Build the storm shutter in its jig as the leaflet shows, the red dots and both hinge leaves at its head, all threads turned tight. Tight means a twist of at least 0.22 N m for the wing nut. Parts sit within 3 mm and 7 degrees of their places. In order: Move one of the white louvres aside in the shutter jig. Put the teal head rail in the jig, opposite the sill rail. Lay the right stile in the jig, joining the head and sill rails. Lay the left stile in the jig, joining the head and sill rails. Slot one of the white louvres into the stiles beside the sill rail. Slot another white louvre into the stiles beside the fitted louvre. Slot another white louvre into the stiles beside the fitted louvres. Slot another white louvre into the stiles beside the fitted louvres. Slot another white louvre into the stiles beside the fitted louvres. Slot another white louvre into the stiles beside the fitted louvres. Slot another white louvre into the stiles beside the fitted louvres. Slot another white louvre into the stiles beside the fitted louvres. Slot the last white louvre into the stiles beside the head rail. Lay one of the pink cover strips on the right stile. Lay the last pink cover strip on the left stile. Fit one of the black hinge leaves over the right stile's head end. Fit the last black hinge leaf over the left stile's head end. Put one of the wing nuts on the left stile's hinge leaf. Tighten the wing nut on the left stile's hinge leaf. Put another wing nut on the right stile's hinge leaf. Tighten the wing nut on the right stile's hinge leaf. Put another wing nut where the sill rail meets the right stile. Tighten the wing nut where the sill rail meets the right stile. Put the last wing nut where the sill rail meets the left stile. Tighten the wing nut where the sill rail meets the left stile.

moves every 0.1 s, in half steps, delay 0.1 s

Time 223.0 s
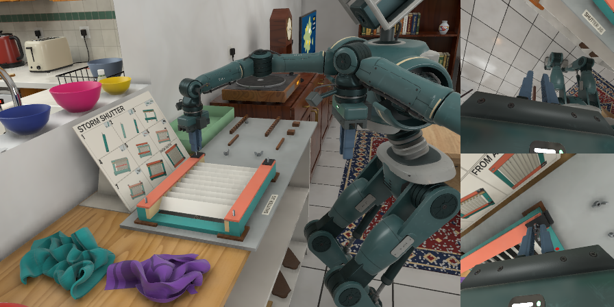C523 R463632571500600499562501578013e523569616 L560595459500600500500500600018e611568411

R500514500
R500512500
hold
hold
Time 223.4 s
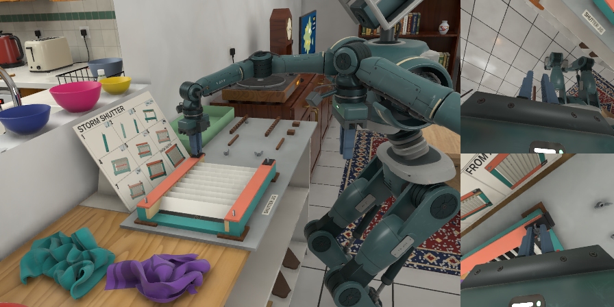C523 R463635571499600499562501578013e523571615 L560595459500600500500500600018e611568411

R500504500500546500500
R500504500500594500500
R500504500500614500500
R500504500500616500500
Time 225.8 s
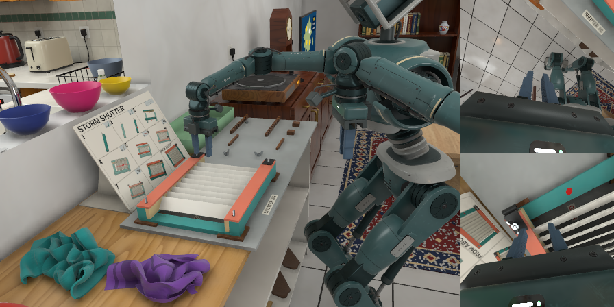C523 R468633562500600500584500445043e523567614 L560595459499600500500500600018e611568411

R474500543501482503500
R500500551501482503500
R519500554500482500500
R529502548500482500500
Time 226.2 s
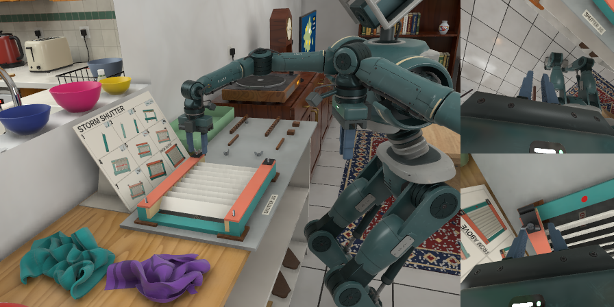C523 R465633569499600499590501457043e523568615 L560595459500600500500500600018e612568410

R541502525500482500500
R549500497500482500500
R535500472501484498500
R516500458501484498500
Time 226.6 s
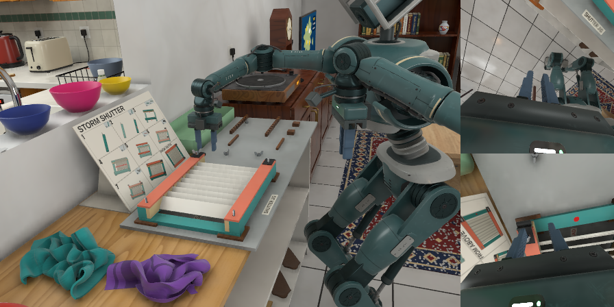C523 R473634573498600499595501469044e526567626 L560595459500600500500500600018e611568411

R494500452501482498500
R483500455499480497500
R464500474498480499500
R452500502500482500500
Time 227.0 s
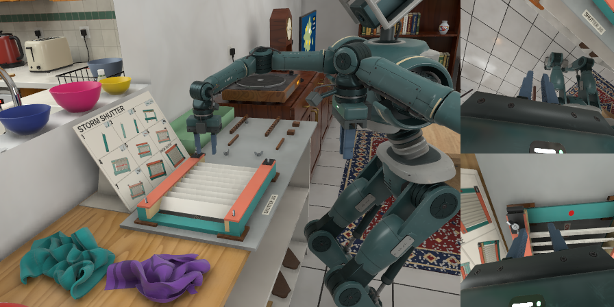C523 R471634564500600500598500482043e524567619 L560595459500600500500500600018e611568411

R462500528499484502500
R481502547499482502500
R498502557502482501500
R510502557502484501500
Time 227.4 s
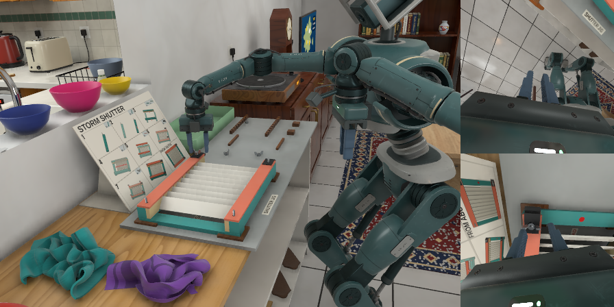C523 R465633570499600499600501495043e524569617 L560595459500600500500500600018e612568410

R532502540500484500500
R547500514500482500500
R542500488501482498500
R527500467501482498500
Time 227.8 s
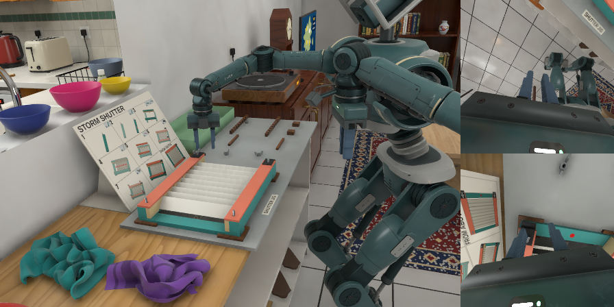C523 R471634577499600499600501508044e526568627 L560595459500600500500500600018e611568411

R512500453500482500500
R499500451500482500500
R476500462498482499500
R454500484498482499500
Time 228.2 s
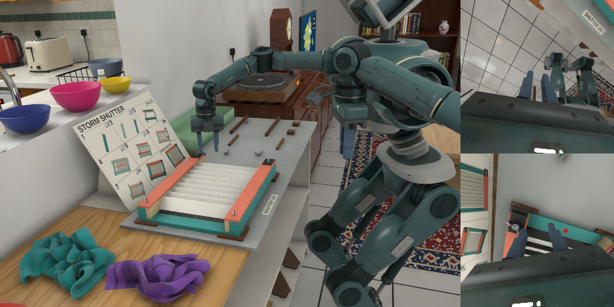C523 R473634568499600500598501521043e525568624 L560595459500600500500500600018e611568411

R453500512500482500500
R465500535500482500500
R479500550499482502500
R488502556499482502500
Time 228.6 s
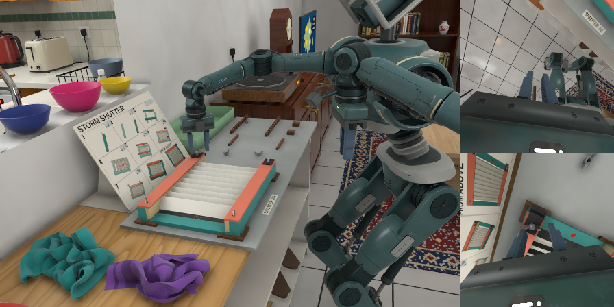C523 R465634571500600499594500534043e524570617 L560595459500600500500500600018e612568410

R513502548502484501500
R540500531502484501500e515484553
R544500505500482500500
R537500480501482498500
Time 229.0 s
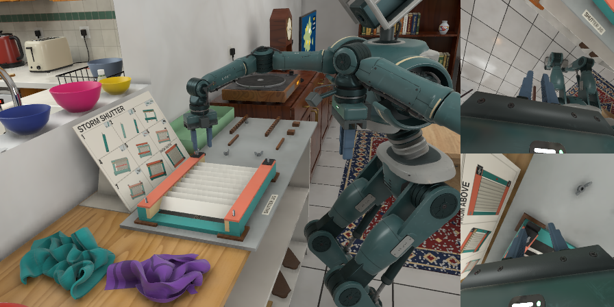C523 R468634580498600500589502545044e526568627 L560595459500600500500500600018e611568410

R527500463501482498500
R518500455500482500500
R492500455498482499500
R464500467500482500500
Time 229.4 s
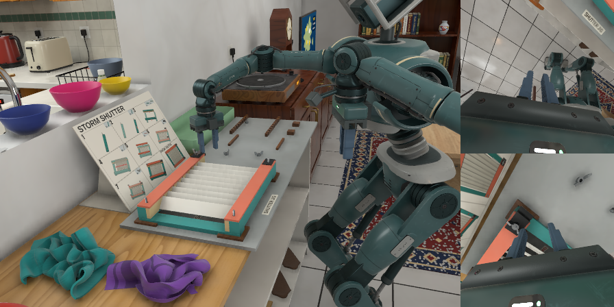C523 R473634573499600500583501556043e526567627 L560595459500600500500500600018e611568411

R453500493500482500500
R455500517499482502500
R463502538500482500500
R472502539500484500500
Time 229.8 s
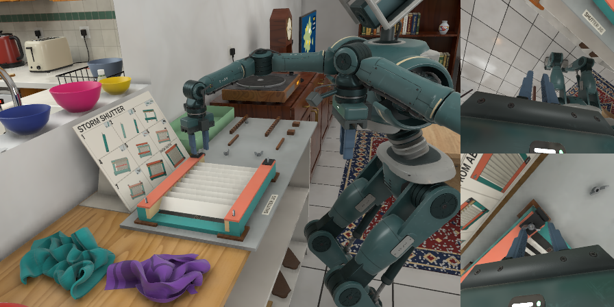C523 R465634572499600499574501567043e524569619 L560595459499600500500500600018e611568410

R487506506500490500500
R499508471
R503504467
hold
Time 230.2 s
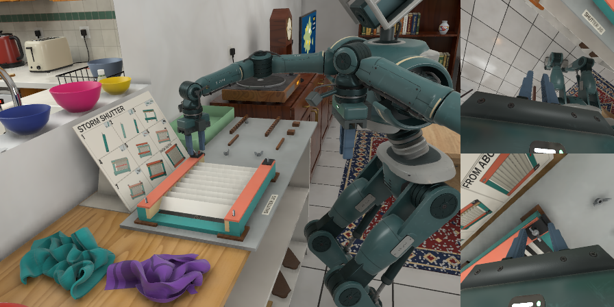C523 R462635572500600499570501572043e524571616 L560595459500600500500500600018e611568411

hold
R500500500499500502477
hold
hold
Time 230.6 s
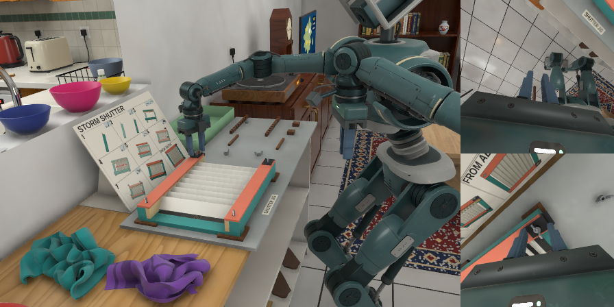C523 R462635571499600499570501572036e523571616 L560595459500600500500500600018e611568411

hold
hold
hold
R500502500501508498500
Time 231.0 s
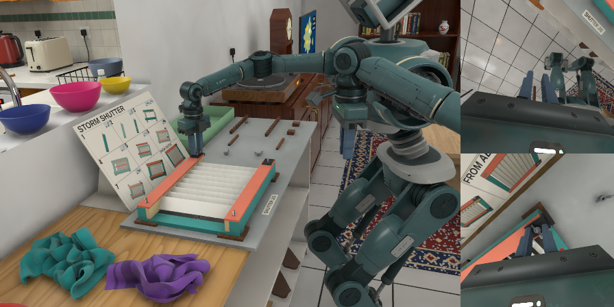C523 R462635571499600499570502572020e523571616 L560595459500600500500500600018e611568411

R500502500501546498500
R500500500500588500500
R500500500499610502500
R500498500500606500500
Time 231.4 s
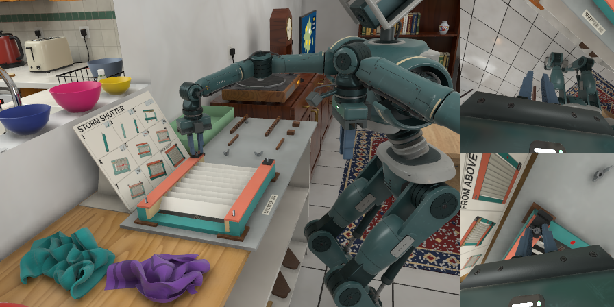C523 R462635571499600499593501537021e523571615 L560595459500600500500500600018e611568411

R500498500500570500497
R500498500500528500508
hold
hold
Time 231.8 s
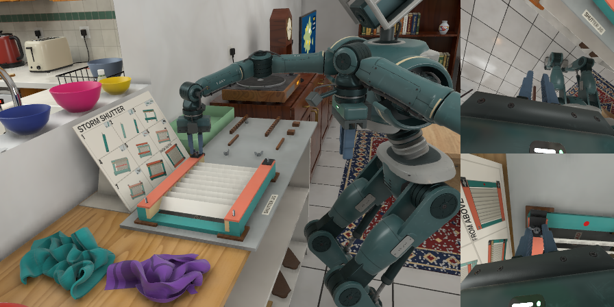C523 R462635571499600499600501496020e523570616 L560595459500600500500500600018e611568411

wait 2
R500500500500542500500
R500500500500580500500
R500500500500574500500
R500500500500548500500
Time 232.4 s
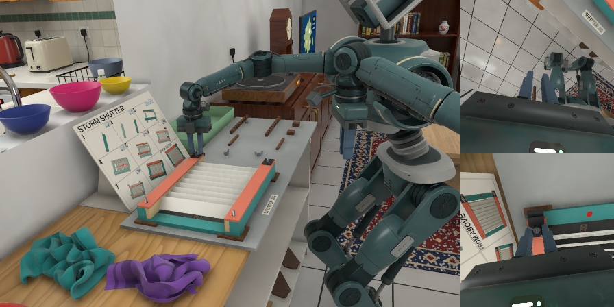C523 R462635571499600499595501469021e523570615 L560595459500600500500500600018e611568411

R502500501500526500500
hold
hold
R502500501501502498522
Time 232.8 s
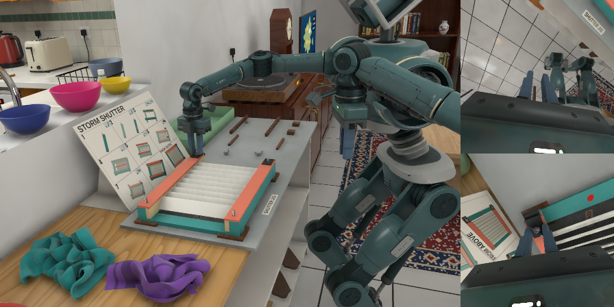C523 R462635571499600499586501449021e523570616 L560595459500600500500500600018e611568411

hold
R500500500500502500500
hold
R500498500
